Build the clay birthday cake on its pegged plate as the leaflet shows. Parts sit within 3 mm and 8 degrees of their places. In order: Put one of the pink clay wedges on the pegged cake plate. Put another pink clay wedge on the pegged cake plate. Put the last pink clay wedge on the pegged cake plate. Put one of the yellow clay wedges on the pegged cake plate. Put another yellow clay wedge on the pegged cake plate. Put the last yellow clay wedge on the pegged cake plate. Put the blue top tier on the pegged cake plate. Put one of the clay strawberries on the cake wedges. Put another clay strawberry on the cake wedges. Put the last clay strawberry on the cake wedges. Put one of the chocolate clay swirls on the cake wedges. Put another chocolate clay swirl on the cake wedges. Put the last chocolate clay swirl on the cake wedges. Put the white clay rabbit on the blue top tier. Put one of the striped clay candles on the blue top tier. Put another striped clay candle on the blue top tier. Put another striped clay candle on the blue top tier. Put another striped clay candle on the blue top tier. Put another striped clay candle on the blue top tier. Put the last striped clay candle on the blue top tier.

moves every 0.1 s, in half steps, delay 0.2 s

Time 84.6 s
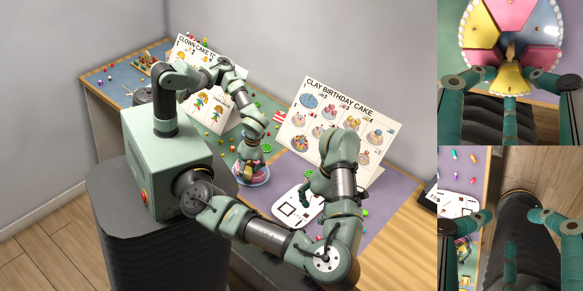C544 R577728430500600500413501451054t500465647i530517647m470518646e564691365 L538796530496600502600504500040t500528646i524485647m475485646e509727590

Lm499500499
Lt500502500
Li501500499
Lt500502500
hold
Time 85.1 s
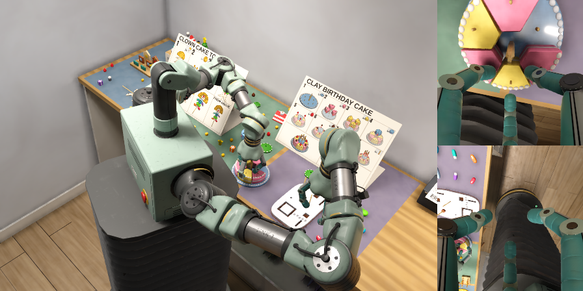C544 R577728430500600500413501451054t500465647i530517647m470518646e564691365 L538796530496600502600504500045t500531646i526485646m474485645e509727590

hold
Lt500501501
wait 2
L497488501
L496476501499500502500
L496456499
L496442499i501500501m500500501
L498438499m499499501
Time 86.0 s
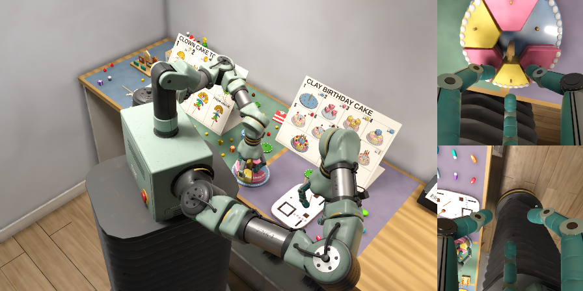C544 R577728430500600500413500451054t500465647i530517647m470518646e564691365 L538794530496600502600504500045t500532647i526485646m474485645e509725591

L497444501
L497460501
hold
hold
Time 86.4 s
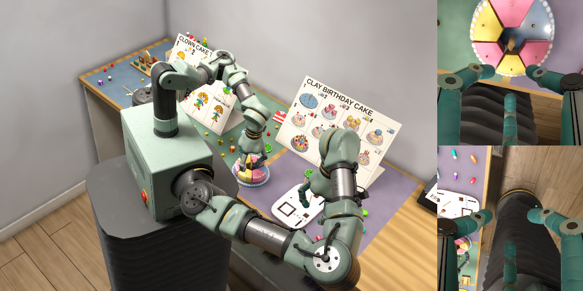C544 R577728430500600500413501451054t500465647i530517647m470518646e564691365 L538786530496600502600504500047t500532647i527485647m473485646e509720591

hold
hold
hold
B499502500
B496509500
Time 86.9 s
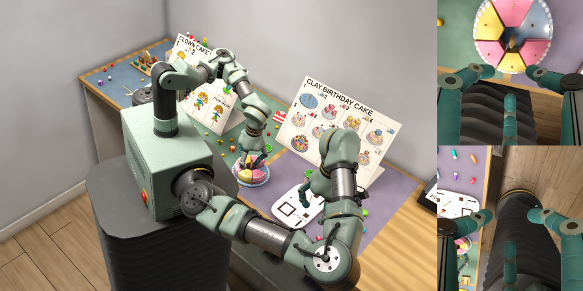C544 R577728430500600500413501451054t500465647i530517647m470518646e564691365 L538785530495600502600505500047t500532647i527485647m473484646e509719591

B492520499
B487532499
B483542498
B480551498
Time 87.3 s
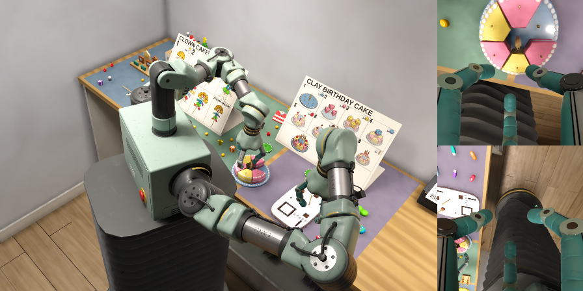C544 R572729434500600501413500451054t500465647i530517647m470518646e559690370 L534785534495600502600505500047t500532647i527485647m473484646e504719596

B477558498
B475563498
B474566498
B473568498
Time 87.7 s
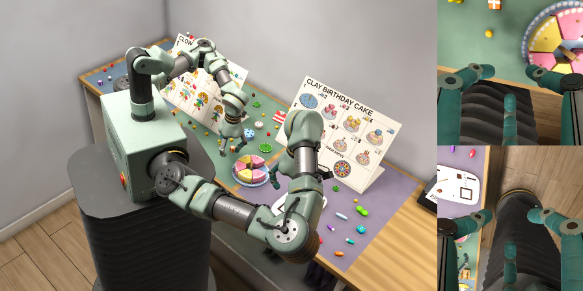C544 R553728451500600500412501452054t500465647i530517647m470518646e540691385 L515785550495600502600505499047t500532647i527485647m473484646e487719612

B473567498
B474564498
B477559498
B479553498
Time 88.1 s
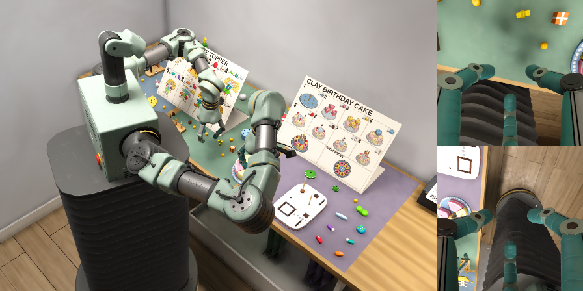C544 R532728469501600500412501452054t500465647i530517647m470518646e519691403 L494785569496600502600504499047t500532647i527485647m473484646e467719630

B482545498
B486535499
B490525499
B495513500
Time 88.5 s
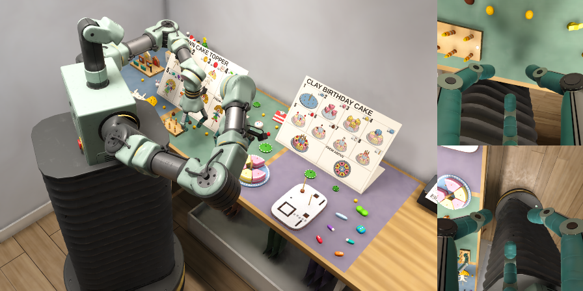C544 R517728483501600500412501453054t500465647i530517647m470518646e503691416 L480785583496600501600504498047t500532647i527485647m473484646e453719644

hold
hold
hold
hold
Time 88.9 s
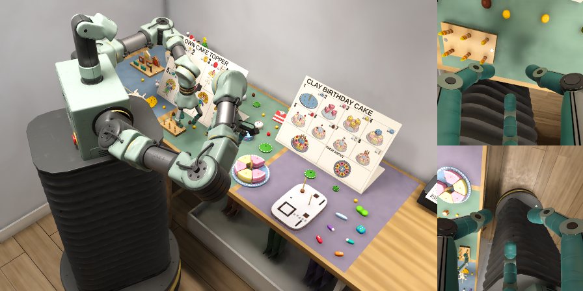C544 R515728485500600500412500453054t500465647i530517647m470518646e501691419 L478785585495600502600505498047t500532647i527485647m473484646e450719646

hold
hold
hold
hold
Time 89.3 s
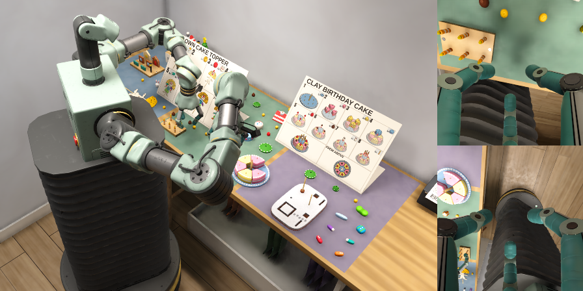C544 R514728484500600500412501453054t500465647i530517647m470518646e501691419 L478785585496600502600505498047t500532647i527485647m473484646e450719646

L500496500i500499500
L508480509500496500500t500503500i503498500m497498500
L518460521501490498500
R495496503 L532432538499476496500
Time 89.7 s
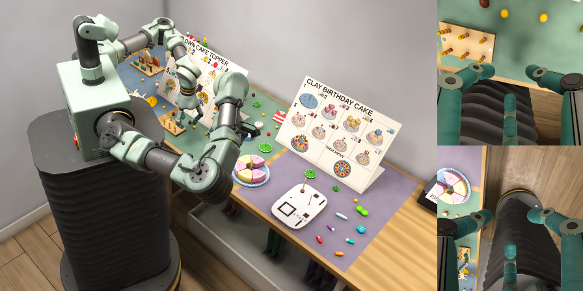C544 R515728484500600500412501453054t500465647i530517647m470518646e501691419 L478784585495600502600505498048t500532647i528484647m472484646e450718646

L537410554500462494500
L533384574500442494500
L519366588499424491500
L500354603499410491500
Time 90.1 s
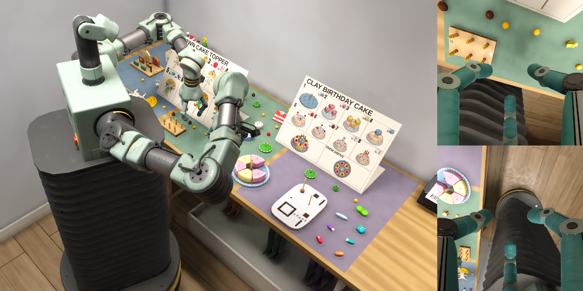C544 R515728484500600500412501453054t500465647i530517647m470518646e501691419 L483773591497600501599502514053t500534647i530483647m470483646e446712649

L480350611497400491500
L464354616495394490500
L454360622493392489500
L449370629493392489500
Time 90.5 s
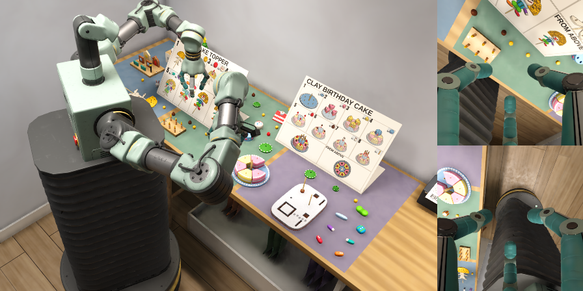C544 R515728484500600500412501453054t500465647i530517647m470518646e501691419 L483752607502600500581498558053t500535647i530483647m470483646e432701656

L446378638490392491500
L445390648490396491500
L444400656490402492500
L448416664490412492500
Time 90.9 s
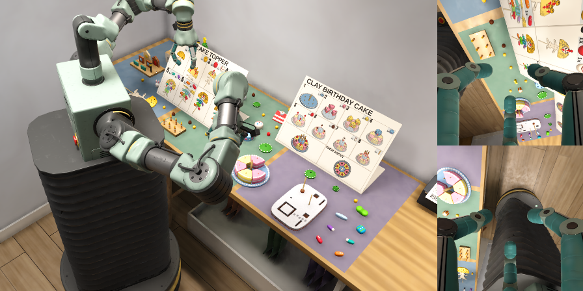C544 R514728484500600500412501453054t500465647i530517647m470518646e501691419 L476733627508600498538499592053t500535647i530483647m470483646e413695663

L450430671489424494500
L454448677493446496500
L459464682
L462486685
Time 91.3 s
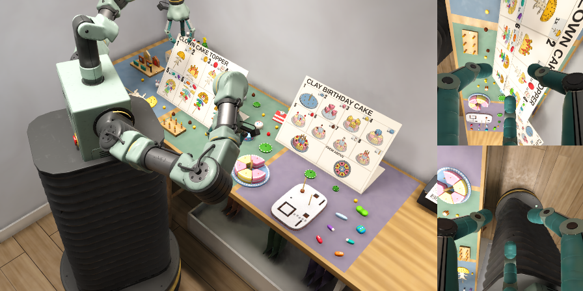C544 R514728485500600500412501453054t500465647i530517647m470518646e501691419 L469722651513599497497504600053t500535647i530483647m470483646e398693665

L466506685
L468534681
L470560673
L471592657
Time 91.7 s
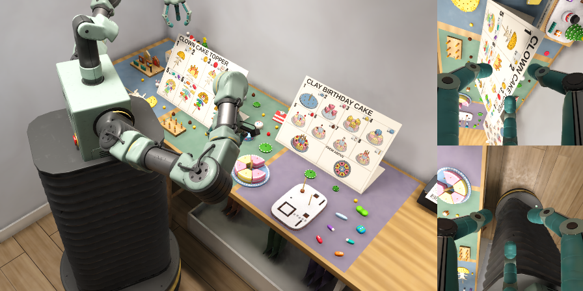C544 R514728485500600500412501453054t500465647i530517647m470518646e501691419 L464721679514599496491505599053t500535647i530483647m470483646e393692665

L472620636
L476646606
L477664577
L480676548
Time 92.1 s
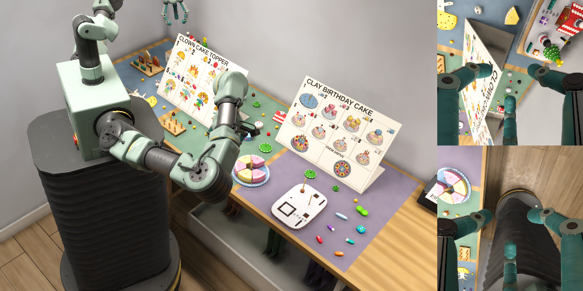C544 R514728485500600500412501453054t500465647i530517647m470518646e501691419 L460737701513599496491505599053t500535647i530483647m470483646e395698666

L481680525
L482674503
L484662486
L484642478
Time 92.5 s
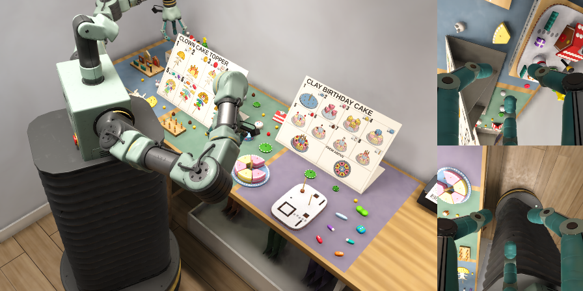C544 R514728485500600500412501453054t500465647i530517647m470518646e501691419 L457763707513599497491504600053t500535647i530483647m470483646e392711668

L487622475
L490596478
L494576481
L496548488
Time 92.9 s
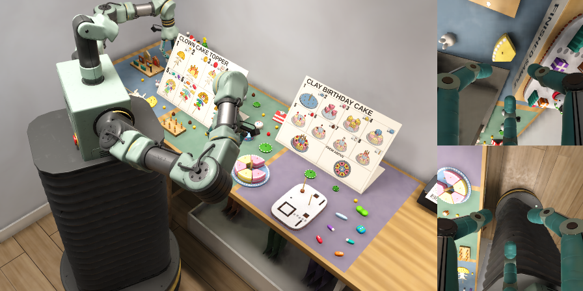C544 R514728485500600500412501453054t500465647i530517647m470518646e501691419 L455784704513599497491504600053t500535647i530483647m470483646e388719668

hold
L497508495500500500500
L497500497
hold
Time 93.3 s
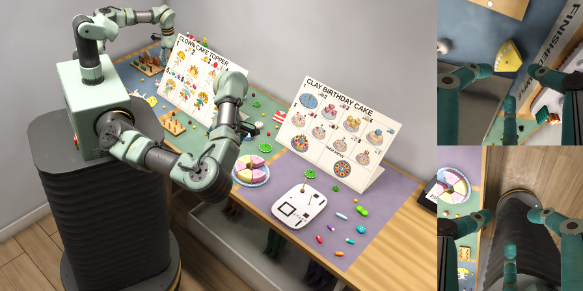C544 R514728485500600500412501453054t500465647i530517647m470518646e501691419 L455790703513599497491504600053t500535647i530483647m470483646e387721668

hold
hold
hold
L499496497
L499496496
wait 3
L500508500
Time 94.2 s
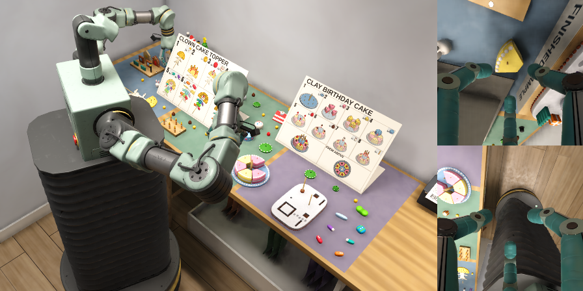C544 R514728485500600500412501453054t500465647i530517647m470518646e501691419 L455790702513599497491504600053t500535647i530483647m470483646e387721668

L500522500
L498540499
L499550497
L499552497
L499548497
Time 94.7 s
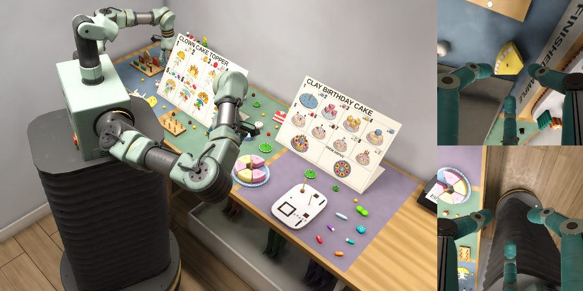C544 R514728485500600500412501453054t500465647i530517647m470518646e501691419 L455794703513599497491504600053t500535647i530483647m470483646e388723668

L499540497
L499530497
L498520499
hold
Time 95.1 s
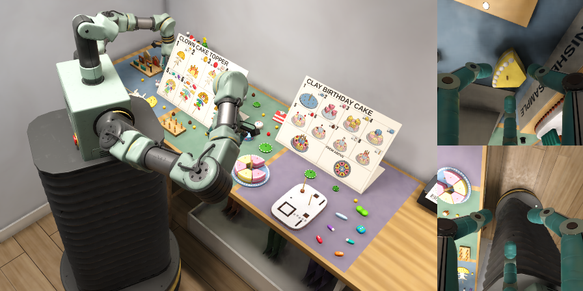C544 R514728485500600500412501453054t500465647i530517647m470518646e501691419 L455801703513599497491504600053t500535647i530483647m470483646e389726668

hold
L499498497
hold
hold
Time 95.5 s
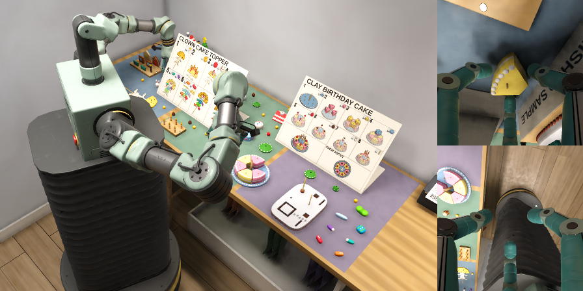C544 R514728485500600500412501453054t500465647i530517647m470518646e501691419 L455803703513599497491504600053t500535647i530483647m470483646e389727668

Lt500495500i496502500m503502500
Lt500494500i495503500m504502500
Lt500494500i495503500m504502500
Lt500494500i495503500m504502500
Lt500494500i495503500m504502500
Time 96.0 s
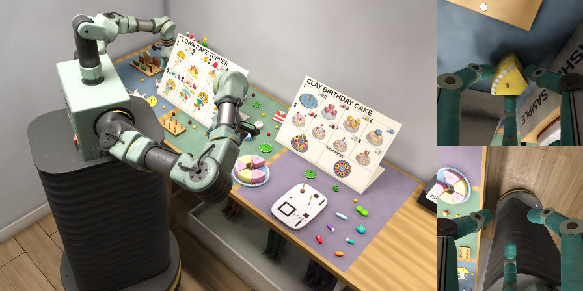C544 R514728485500600500412501453054t500465647i530517647m470518646e501691419 L455803703513599497491504600044t500529647i526485647m473484646e389727668

Lt500494500i495503500
Lt500497498i496502498m503502499
Lt500493497i491506496m508505497
Lt500489495i486509493m513508494
Li486509493m514508494
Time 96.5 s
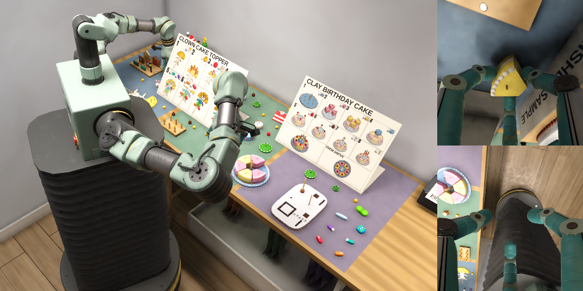C544 R514728485500600500412501453054t500465647i530517647m470518646e501691419 L455803703513599497491504600039t500525647i524486647m475485647e389727668

hold
Lt500489496
Li487508494
hold
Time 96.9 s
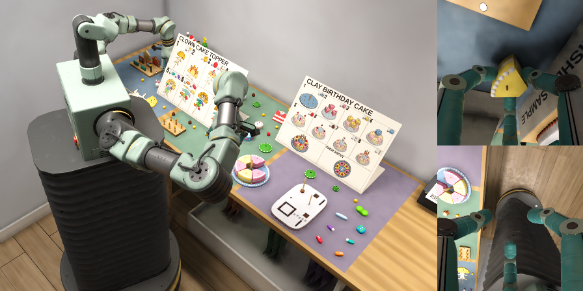C544 R514728485500600500412501453054t500465647i530517647m470518646e501691419 L455803703513599497491504600037t500525647i523487646m476486646e389727668

hold
L499480497
L499460497
L496432499
L490406499
L477380499
L458360499500504500500
